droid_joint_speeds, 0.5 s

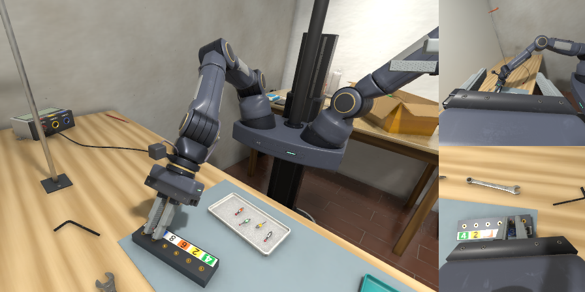R joints -11 71 8 49 121 -34 45, 775 -42 45, 64 2 -77, 3 -100 1, 14. L joints 68 20 49 84 52 89 58, 456 280 389, 27 -96 -7, -92 -23 -32, 110. Torso joints 462. Camera 994 225 405, -77 -46 -45, -54 84 7

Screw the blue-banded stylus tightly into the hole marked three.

[0.61, 0.24, 1.21, -0.37, 0.40, -0.38, -2.39, 0.87, 0.00, 0.00, 0.00, 0.00, 0.00, 0.00, 0.00, 0.00, 0.000]
